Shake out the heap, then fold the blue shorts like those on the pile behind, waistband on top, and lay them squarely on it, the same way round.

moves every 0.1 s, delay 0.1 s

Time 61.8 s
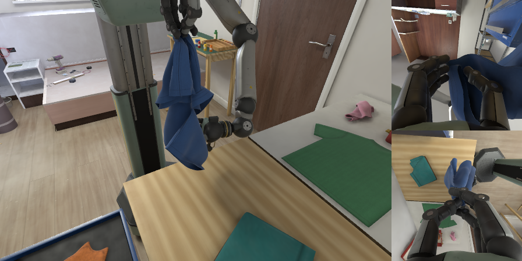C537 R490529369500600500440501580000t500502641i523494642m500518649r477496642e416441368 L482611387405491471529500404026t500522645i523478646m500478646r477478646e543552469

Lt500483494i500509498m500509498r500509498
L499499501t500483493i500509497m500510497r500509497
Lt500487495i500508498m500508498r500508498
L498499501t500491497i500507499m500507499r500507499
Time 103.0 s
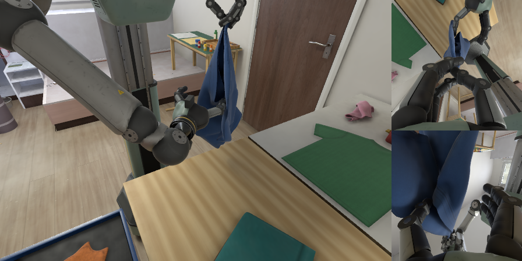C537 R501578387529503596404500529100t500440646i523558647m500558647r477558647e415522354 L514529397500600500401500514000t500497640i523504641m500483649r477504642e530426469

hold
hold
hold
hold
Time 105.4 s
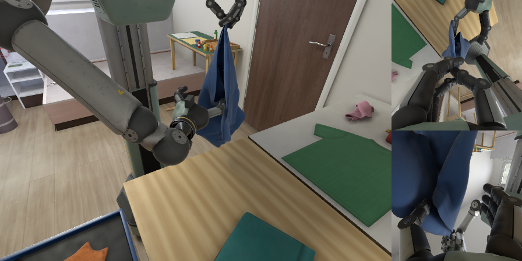C537 R501578387529503596404500529100t500440646i523558647m500558647r477558647e415522354 L514529397500600500401500515000t500497640i523504641m500483649r477504642e530426469

R502497502499497501500t500506500i500498500m500498500r500498500 L500499501500510500500
R502498502499496500500t500500499i500501500m500501500r500501500 L500499502500510500500
R502498502499497500500t500502500i500499500m500499500r500499500 L500499502500510500500
R503498502499497500500t500498500 L500499502500511500500
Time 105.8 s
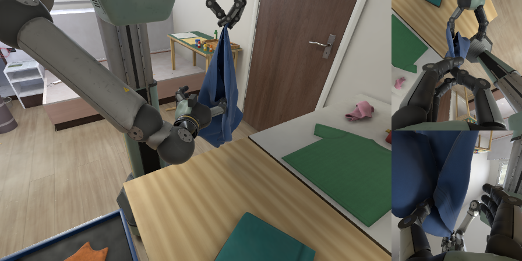C537 R502577387525505597403500525096t500444645i523557647m500557647r477557647e418521355 L514529397500600500404500528000t500497640i523504641m500483649r477504642e529425469

R502498502499497500500t500501500i500499500 L499499502500511500500
R502498502499497500500t500499500 L499499502500511500500
R502498502499497500500t500502500 L500499501499511500500
R502498503499497500500t500499500 L500499501499510500500
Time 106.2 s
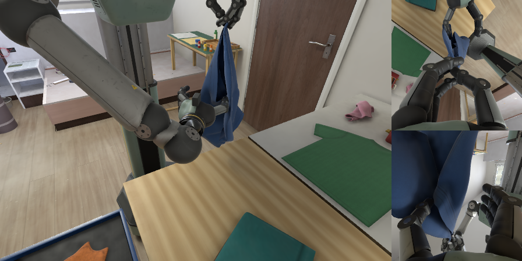C537 R503577387521506598402500521096t500443645i523557647m500557647r477557647e422520355 L514529397500600501410500544000t500497640i523504641m500483649r477504642e528425469

R502498502499497500500 L500499502500510500500
R502498502500497500500 L499499502500509499500
R501498502 L499498501500506499500
L499498501500503500500
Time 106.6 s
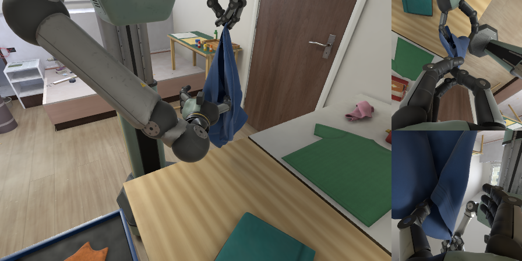C537 R504577387516507598401500516096t500442645i523557647m500557647r477557647e425520357 L514529397500600500418500557000t500497640i523504641m500483649r477504642e527424470

hold
hold
L500500502
hold
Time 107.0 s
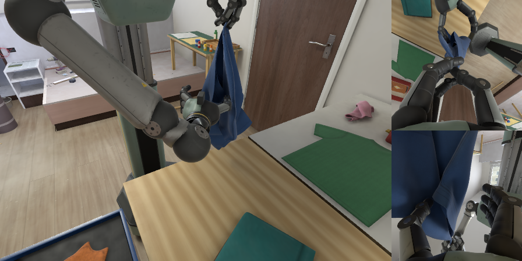C537 R504577387516507598401500516096t500442645i523557647m500557647r477557647e425520357 L514528397500600500419500559000t500497640i523504641m500483649r477504642e526424470

hold
hold
hold
hold
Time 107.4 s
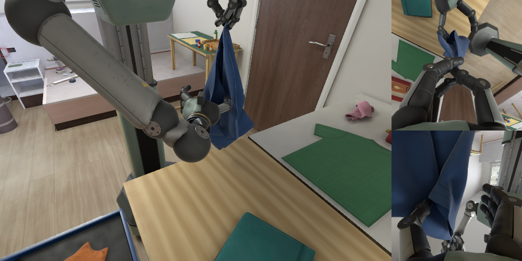C537 R504577387516507598401500516096t500442645i523557647m500557647r477557647e425520357 L514529397500600500419500559000t500497640i523504641m500483649r477504642e527424470

hold
hold
hold
hold
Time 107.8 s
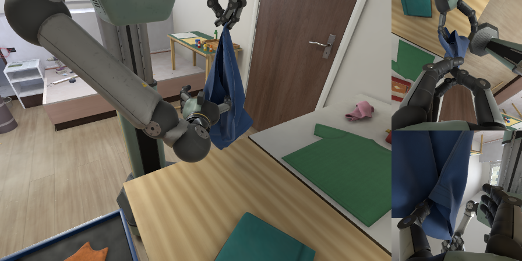C537 R504577387516507598401500516096t500442645i523557647m500557647r477557647e425520357 L514529397500600500419500559000t500497640i523504641m500483649r477504642e527424470

hold
hold
hold
hold
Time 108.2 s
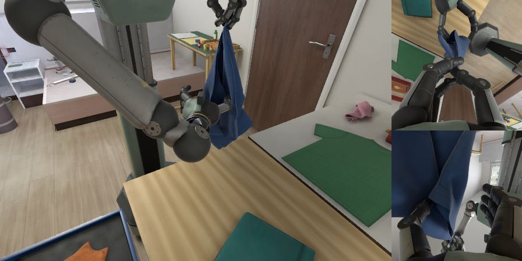C537 R504577387516507598401500516096t500442645i523557647m500557647r477557647e425520357 L514529397500600500419500559000t500497640i523504641m500483649r477504642e527424470

hold
hold
hold
hold
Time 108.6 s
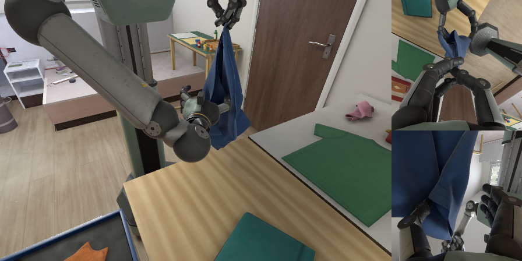C537 R504577387516507598401500516096t500442645i523557647m500557647r477557647e425520357 L514529397500600500419500559000t500497640i523504641m500483649r477504642e527424470

hold
hold
hold
hold
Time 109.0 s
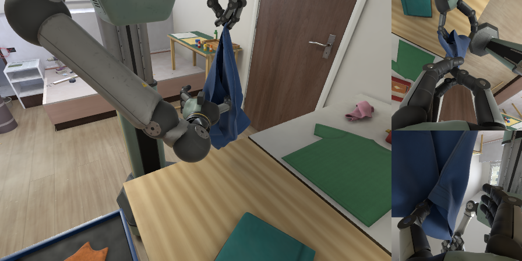C537 R504577387516507598401500516096t500442645i523557647m500557647r477557647e425520357 L514529397500600500419500559000t500497640i523504641m500483649r477504642e527424470

hold
hold
hold
hold
hold
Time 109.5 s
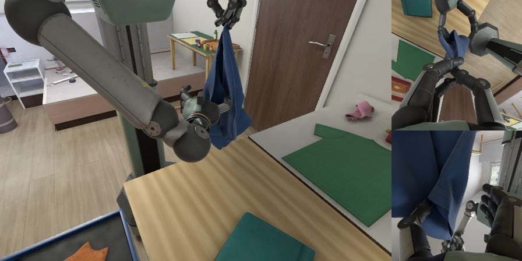C537 R504577387516507598401500516096t500442645i523557647m500557647r477557647e425520357 L514529397500600500419500559000t500497640i523504641m500483649r477504642e527424470

hold
hold
hold
hold
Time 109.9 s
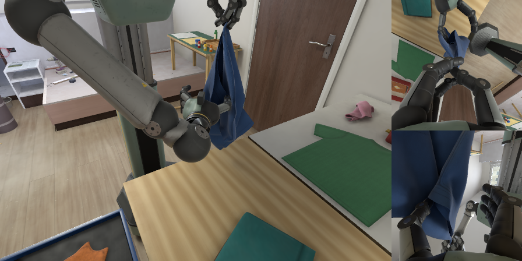C537 R504577387516507598401500516096t500442645i523557647m500557647r477557647e425520357 L514529397500600500419500559000t500497640i523504641m500483649r477504642e527424470

hold
hold
hold
R500500500498499498500
R500501499497497496500i500501500
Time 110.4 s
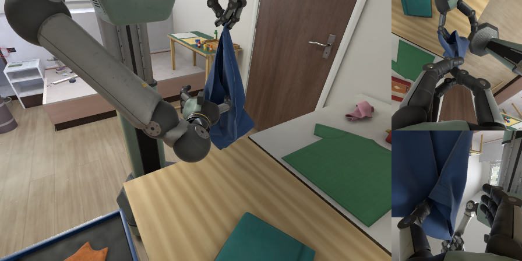C537 R504577387516507598401501516096t500442645i523557647m500557647r477557647e425520357 L514529397500600500419500559000t500497640i523504641m500483649r477504642e527424470

R500501497495496493500t500504500i500499500m500498500r500498500
R500502496494496491500t500501500m500499500r500499500
R499502495494495489500i500501500m500501500r500501500
R499503496493494489500t500504500i500498500m500498500r500498500
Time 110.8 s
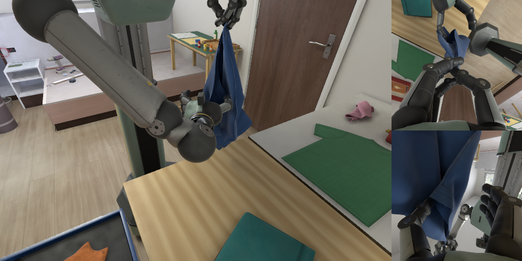C537 R504578385511512599401513510094t500444645i523557647m500556647r477556647e429519358 L514529397500600500419500559000t500497640i523504641m500483649r477504642e527424470

R500503496492494488500t500499500i500499500m500499500r500499500
R500502496492494488500t500503500i500496500m500496500r500496500
R500502496493494488500i500496500m500496500r500496500
R501503497493494488500i500496500m500496500r500496500
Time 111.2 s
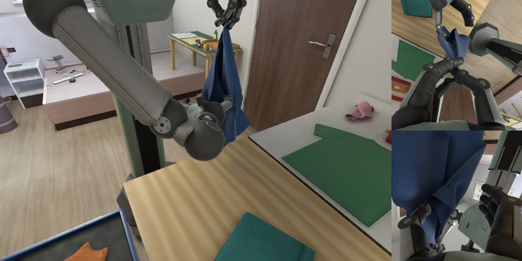C537 R504580382506521598405531499090t500445645i523554647m500554647r477554647e433517359 L514529397500600500419500559000t500497640i523504641m500483649r477504642e527424470

R501503498493494488500t500501500i500501500m500500499r500500499
R501502498493494488500t500504500i500498500m500497500r500497500
R502503499493494488500t500499500i500499500m500499500r500499500
R503503499494493488500t500502499i500496499m500496500r500496500
